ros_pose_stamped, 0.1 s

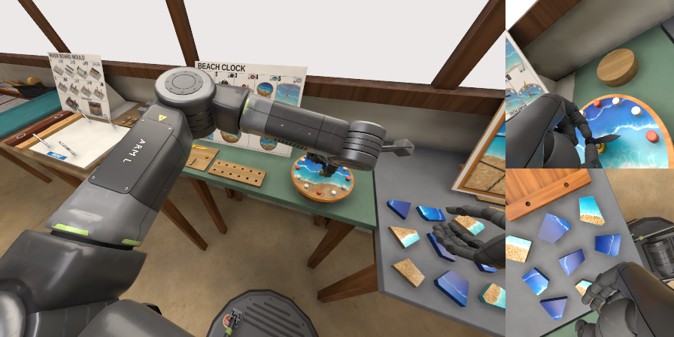R 435 -271 899, 71 34 -61, -55 -26 -79, 20, tips 15 30 125, 21 65 125, 4 65 125, -13 65 121, -27 67 109. L 537 -17 853, 4 2 -100, -94 -34 -5, 2, tips 18 -34 106, 19 -58 108, 7 -44 67, -10 -41 59, -21 -40 54. Base. Camera 159 30 1252, 59 29 -75, 37 -93 -7
right_pose: {position: {x: 0.4354, y: -0.2713, z: 0.8993}, orientation: {x: -0.760, y: 0.479, z: -0.233, w: 0.373}}
right_gripper: {position: 0.0202}
right_thumb: {thumb_x: 0.0154, thumb_y: 0.0295, thumb_z: 0.1246}
right_index: {index_x: 0.0211, index_y: 0.0647, index_z: 0.1250}
right_middle: {middle_x: 0.0045, middle_y: 0.0647, middle_z: 0.1249}
right_ring: {ring_x: -0.0128, ring_y: 0.0649, ring_z: 0.1211}
right_little: {little_x: -0.0272, little_y: 0.0666, little_z: 0.1091}
left_pose: {position: {x: 0.5371, y: -0.0174, z: 0.8533}, orientation: {x: -0.819, y: 0.573, z: -0.012, w: 0.020}}
left_gripper: {position: 0.0017}
left_thumb: {thumb_x: 0.0177, thumb_y: -0.0343, thumb_z: 0.1062}
left_index: {index_x: 0.0185, index_y: -0.0577, index_z: 0.1078}
left_middle: {middle_x: 0.0067, middle_y: -0.0442, middle_z: 0.0665}
left_ring: {ring_x: -0.0099, ring_y: -0.0414, ring_z: 0.0593}
left_little: {little_x: -0.0215, little_y: -0.0404, little_z: 0.0538}
base: {forward: 0.0000, left: 0.0000, turn_left: 0.000}

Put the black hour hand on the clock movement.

right_pose: {position: {x: 0.4355, y: -0.2712, z: 0.8993}, orientation: {x: -0.760, y: 0.479, z: -0.233, w: 0.373}}
right_gripper: {position: 0.0206}
right_thumb: {thumb_x: 0.0153, thumb_y: 0.0292, thumb_z: 0.1248}
right_middle: {middle_x: 0.0045, middle_y: 0.0650, middle_z: 0.1246}
right_ring: {ring_x: -0.0128, ring_y: 0.0648, ring_z: 0.1211}
right_little: {little_x: -0.0270, little_y: 0.0670, little_z: 0.1090}
left_pose: {position: {x: 0.5373, y: -0.0173, z: 0.8518}, orientation: {x: -0.818, y: 0.575, z: -0.011, w: 0.020}}
left_gripper: {position: 0.0000}
left_thumb: {thumb_x: 0.0185, thumb_y: -0.0383, thumb_z: 0.1046}
left_index: {index_x: 0.0194, index_y: -0.0556, index_z: 0.1068}
left_middle: {middle_x: 0.0067, middle_y: -0.0443, middle_z: 0.0666}
left_ring: {ring_x: -0.0104, ring_y: -0.0410, ring_z: 0.0598}
left_little: {little_x: -0.0207, little_y: -0.0401, little_z: 0.0545}
base: {forward: 0.0001, left: 0.0000, turn_left: 0.000}
